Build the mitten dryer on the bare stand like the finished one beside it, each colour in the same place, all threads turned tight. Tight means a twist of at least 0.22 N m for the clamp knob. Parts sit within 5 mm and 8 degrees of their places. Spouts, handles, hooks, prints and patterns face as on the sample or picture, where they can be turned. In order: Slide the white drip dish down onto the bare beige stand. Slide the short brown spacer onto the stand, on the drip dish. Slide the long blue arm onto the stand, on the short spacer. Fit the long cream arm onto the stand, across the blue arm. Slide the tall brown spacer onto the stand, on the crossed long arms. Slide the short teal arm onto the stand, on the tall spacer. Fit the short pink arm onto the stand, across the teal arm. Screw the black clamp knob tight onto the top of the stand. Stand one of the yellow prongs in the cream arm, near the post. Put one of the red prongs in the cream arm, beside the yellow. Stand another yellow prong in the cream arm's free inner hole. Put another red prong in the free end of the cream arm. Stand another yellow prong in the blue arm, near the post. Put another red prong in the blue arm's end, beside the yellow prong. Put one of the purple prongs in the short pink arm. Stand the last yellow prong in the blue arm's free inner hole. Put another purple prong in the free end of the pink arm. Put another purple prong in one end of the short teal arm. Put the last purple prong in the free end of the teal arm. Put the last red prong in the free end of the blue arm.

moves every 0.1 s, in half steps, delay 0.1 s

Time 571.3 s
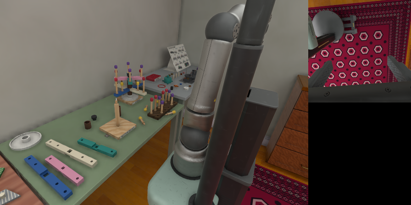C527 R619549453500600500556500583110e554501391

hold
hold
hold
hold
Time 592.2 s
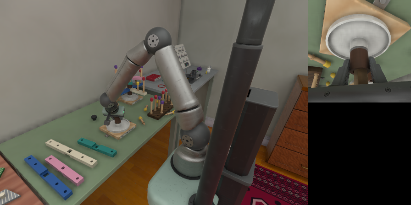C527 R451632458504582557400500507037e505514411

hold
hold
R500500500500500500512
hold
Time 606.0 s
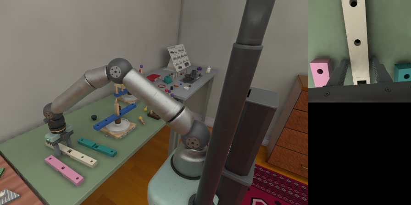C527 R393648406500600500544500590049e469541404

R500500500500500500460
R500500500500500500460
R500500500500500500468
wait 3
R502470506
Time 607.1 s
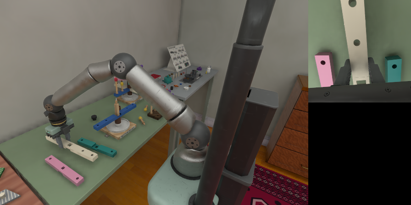C527 R396635411500600500545500589031e477532405

R546430558500504497500
R546434560500504497500
R547436562500504500500
R549438561500504500500
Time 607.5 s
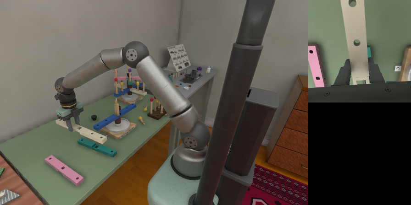C527 R405622422500600500548500588031e486525407

R550436562500504500500
R552438561499504498500
R552438561499504498500
R552442561502504499500
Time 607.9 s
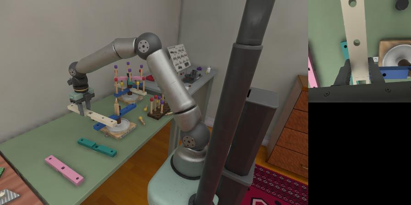C527 R418606438500600500551500586031e500516410

R555444561502504499500
R560448562500504500500
R563458562500504500500
R565476561499504498500
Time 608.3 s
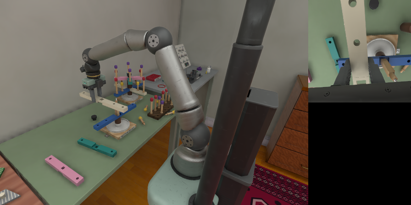C527 R431594452500600500553500585031e509512410

R561494556
R544512539500502500500
R522522518
R508518507
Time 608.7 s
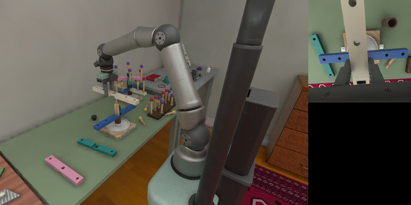C527 R442593461500600500555500584031e513511411

R501508502500500497500
R500500500
hold
R502502499
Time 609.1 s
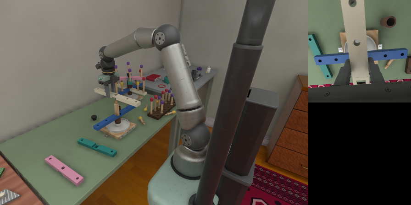C527 R443596462501600500555500584031e513511412

R502514499
R500528500500502500500
R498532501
R499530498
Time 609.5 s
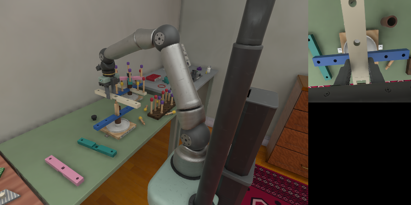C527 R443600462501600500556500583031e512512413

R500528497
R500528500
R500528500498500501500
R500526500
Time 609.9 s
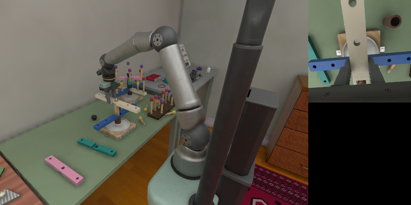C527 R443607462501600500556500583031e510513414

R500514500
hold
hold
R500500500
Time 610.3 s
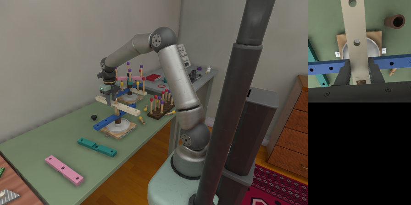C527 R443609462500600500556500583031e510514415

hold
R500512500e502502509
R500534500e496508514
R500552500500500500500e489512514
R499558498e485514517
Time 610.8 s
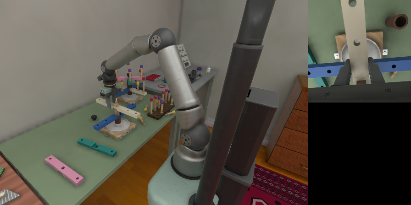C527 R443616462500600500556500583031e509515417

R499550498
R499534498
R502518499
hold
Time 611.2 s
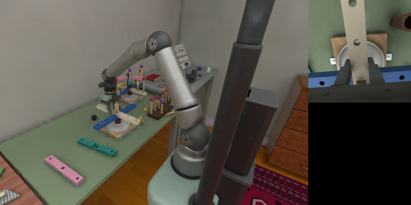C527 R443625462500600500555500583031e506518420

hold
hold
R499506498
R499514498
hold
